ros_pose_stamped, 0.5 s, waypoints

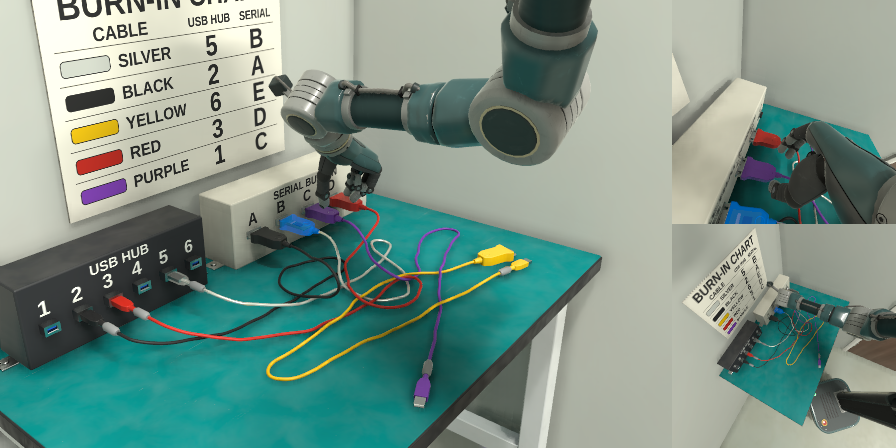R 204 -695 88, 18 -25 -95, -80 -60 0, 40, tips 14 19 124, 23 75 125, 6 74 125, -10 41 62, -22 40 57. Base. Camera 260 335 486, -5 -92 -40, -100 5 0
pose: {position: {x: 0.2035, y: -0.6953, z: 0.0884}, orientation: {x: 0.882, y: -0.443, z: 0.141, w: 0.073}}
gripper: {position: 0.0403}
thumb: {thumb_x: 0.0145, thumb_y: 0.0192, thumb_z: 0.1242}
index: {index_x: 0.0232, index_y: 0.0750, index_z: 0.1255}
middle: {middle_x: 0.0058, middle_y: 0.0741, middle_z: 0.1248}
ring: {ring_x: -0.0099, ring_y: 0.0405, ring_z: 0.0619}
little: {little_x: -0.0220, little_y: 0.0400, little_z: 0.0570}
base: {forward: 0.0000, left: 0.0000, turn_left: 0.000}

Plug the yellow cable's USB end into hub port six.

pose: {position: {x: 0.1291, y: -0.6527, z: 0.0913}, orientation: {x: 0.731, y: -0.655, z: 0.141, w: 0.132}}
gripper: {position: 0.0399}
thumb: {thumb_x: 0.0145, thumb_y: 0.0191, thumb_z: 0.1240}
index: {index_x: 0.0232, index_y: 0.0756, index_z: 0.1253}
middle: {middle_x: 0.0058, middle_y: 0.0744, middle_z: 0.1248}
ring: {ring_x: -0.0099, ring_y: 0.0405, ring_z: 0.0656}
little: {little_x: -0.0209, little_y: 0.0397, little_z: 0.0590}
